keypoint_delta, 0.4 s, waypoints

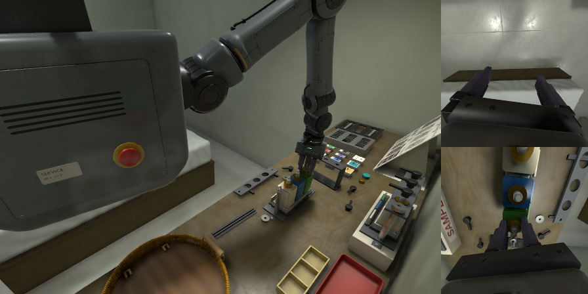R 326 493 659, 0 100 0, -83 0 56, 30. L -487 502 785, 0 100 0, -88 0 -48, 94. Base. Camera 1423, -1 51 86, 100 1 0

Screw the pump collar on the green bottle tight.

R500500500513500492488500508 L500500500
